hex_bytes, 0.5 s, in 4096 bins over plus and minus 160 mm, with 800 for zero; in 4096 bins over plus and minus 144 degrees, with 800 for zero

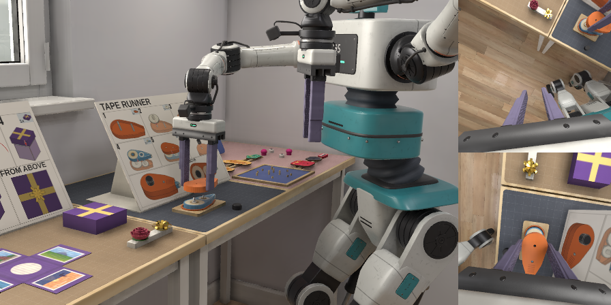R -73 355 1379, -1 100 0, -86 -1 50, 65. L 168 176 1096, 0 100 0, -8 0 100, 38. Base. Camera 423, 0 19 98, 100 -2 0

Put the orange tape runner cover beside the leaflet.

2E48B2807803800800931800800800800800800B3E800800800
